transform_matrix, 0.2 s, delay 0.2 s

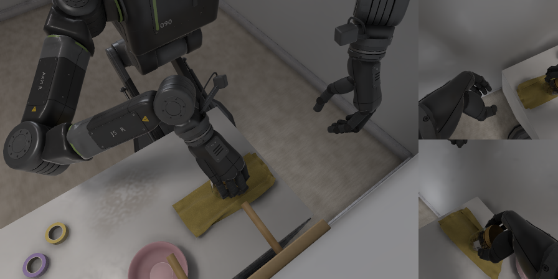R 521 -143 83, 0 0 -100, 97 26 0, 52, tips 15 13 125, 21 78 126, 4 80 126, -12 73 122, -28 74 109. L 568 81 173, -29 -31 -91, -95 0 31, 35, tips 15 -22 125, 21 -72 125, 4 -71 125, -13 -72 121, -28 -74 109. Camera 725 -305 660, -45 27 -85, 57 82 -3
right matrix: -0.258 0.966 -0.001 0.521 0.966 0.258 -0.002 -0.143 -0.002 -0.001 -1.000 0.083; gripper: 0.052; thumb: 0.015 0.013 0.125; index: 0.021 0.078 0.126; middle: 0.004 0.080 0.126; ring: -0.012 0.073 0.122; little: -0.028 0.074 0.109
left matrix: 0.098 -0.951 -0.292 0.568 -0.951 -0.003 -0.309 0.081 0.293 0.308 -0.905 0.173; gripper: 0.035; thumb: 0.015 -0.022 0.125; index: 0.021 -0.072 0.125; middle: 0.004 -0.071 0.125; ring: -0.013 -0.072 0.121; little: -0.028 -0.074 0.109

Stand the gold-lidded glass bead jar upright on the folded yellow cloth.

right matrix: -0.259 0.966 0.001 0.521 0.966 0.259 0.000 -0.143 0.000 0.001 -1.000 0.070; gripper: 0.037; thumb: 0.015 0.028 0.123; index: 0.021 0.069 0.125; middle: 0.005 0.074 0.125; ring: -0.012 0.072 0.122; little: -0.027 0.074 0.109
left matrix: 0.098 -0.951 -0.292 0.568 -0.951 -0.003 -0.308 0.081 0.292 0.308 -0.905 0.173; ring: -0.012 -0.072 0.122; little: -0.027 -0.074 0.109
